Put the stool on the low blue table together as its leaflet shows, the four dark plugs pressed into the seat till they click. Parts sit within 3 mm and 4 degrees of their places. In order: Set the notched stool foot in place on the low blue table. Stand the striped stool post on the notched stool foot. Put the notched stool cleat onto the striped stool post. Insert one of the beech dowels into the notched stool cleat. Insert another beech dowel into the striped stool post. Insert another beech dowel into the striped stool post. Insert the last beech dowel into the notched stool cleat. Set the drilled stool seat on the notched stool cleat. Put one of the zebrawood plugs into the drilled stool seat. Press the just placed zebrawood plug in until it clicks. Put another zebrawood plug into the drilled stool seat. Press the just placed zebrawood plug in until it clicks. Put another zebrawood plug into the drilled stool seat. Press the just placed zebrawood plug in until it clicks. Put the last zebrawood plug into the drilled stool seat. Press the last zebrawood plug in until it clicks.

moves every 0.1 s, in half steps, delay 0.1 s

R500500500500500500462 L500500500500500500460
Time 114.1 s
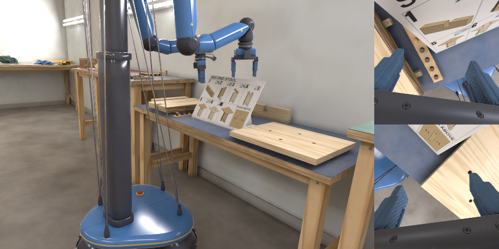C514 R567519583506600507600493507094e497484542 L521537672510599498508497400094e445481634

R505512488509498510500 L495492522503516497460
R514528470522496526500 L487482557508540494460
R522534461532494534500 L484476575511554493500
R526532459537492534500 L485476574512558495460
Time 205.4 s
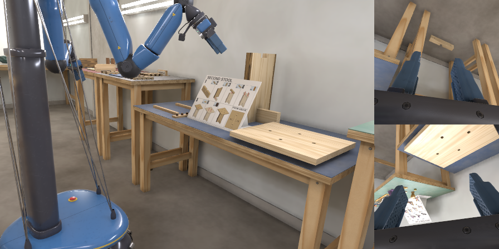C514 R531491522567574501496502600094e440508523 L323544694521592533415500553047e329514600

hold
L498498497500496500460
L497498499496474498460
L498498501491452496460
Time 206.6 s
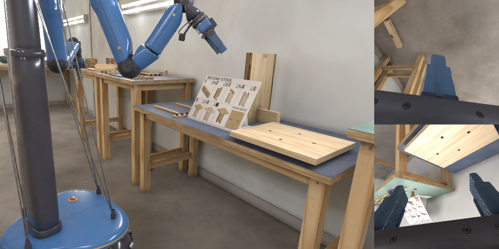C514 R531491521567574501496502600094e440508523 L321542693497597524410508457000e329513604

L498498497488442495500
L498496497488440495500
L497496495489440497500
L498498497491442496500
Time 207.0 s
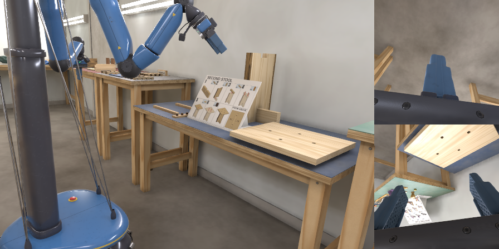C514 R531491521567574501496502600094e440508523 L321542692492599512439505421000e329513610

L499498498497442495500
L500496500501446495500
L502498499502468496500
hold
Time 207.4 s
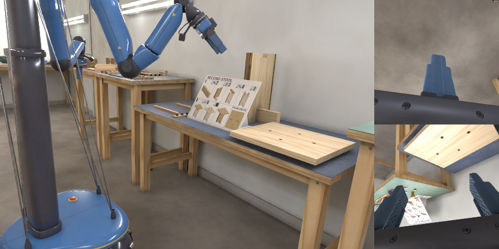C514 R531491521567574501496502600094e440508523 L321542692491599509471506404000e329512612

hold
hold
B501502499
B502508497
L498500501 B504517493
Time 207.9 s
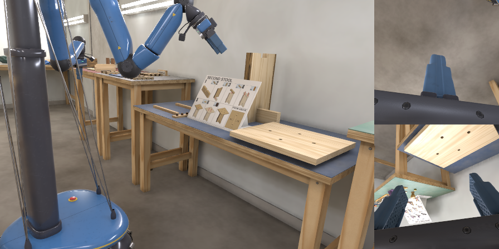C514 R531491521567574501496502600094e439508524 L321541692491599509471506404000e329512613

B506526490
B509535487
B511542484
B512548480
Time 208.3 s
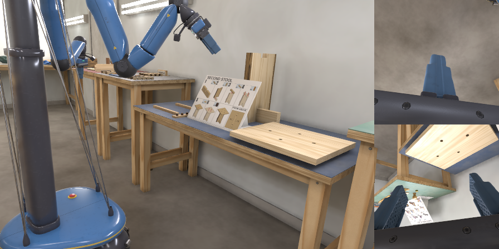C514 R523491526567574499500502600094e430508533 L318541704492599509468506405000e323512627

B513554478
B515559476
B516561475
B517564475
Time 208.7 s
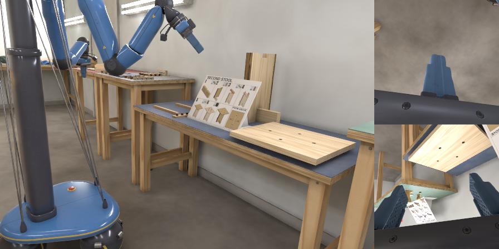C514 R507491536567574494507502600094e415508550 L316541728492599510461506408000e315512652

B517565474
B517565474
B517564474
B516561476
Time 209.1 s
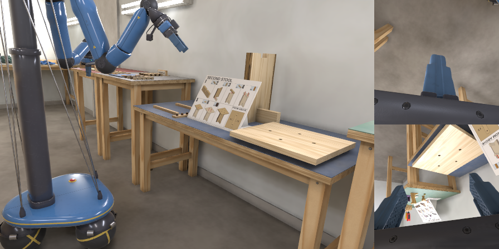C514 R490491550566574489515502599094e399508571 L315542757493599510454506411000e308512680

L501498499 B514556477
B513551479
B512546482
B510539485
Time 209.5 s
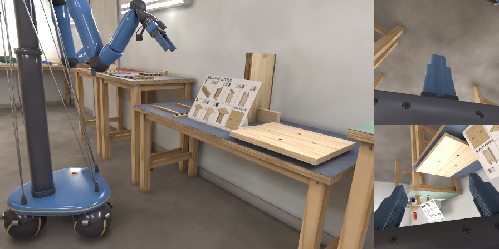C514 R476491562565574484522502598094e388508588 L316542780494599510448506415000e304512703

B507531487
B505523490
B504514494
B502506498
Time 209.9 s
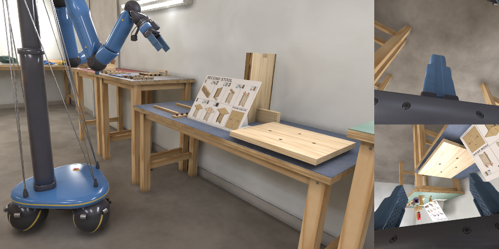C514 R469491569565574482525502597094e383508596 L317542793494599511445506417000e302512714

B498503499
B495504498
B493508495
B490513494
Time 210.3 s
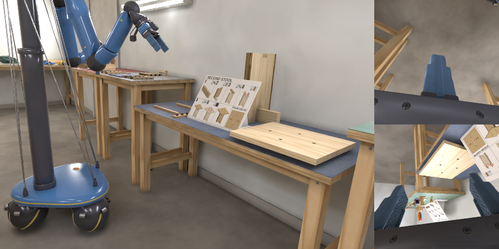C514 R468492568564575482526502597094e380508597 L317541793494599511444506417000e301512715

B487517492
B485519490
B482522488
B480526487
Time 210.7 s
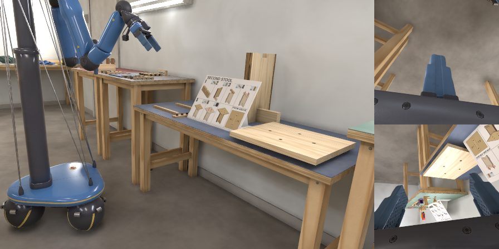C514 R456491568564574480528502596094e368508599 L311542797495599511442506419000e293512719

B478528486
B475531484
B473533483
B472536482
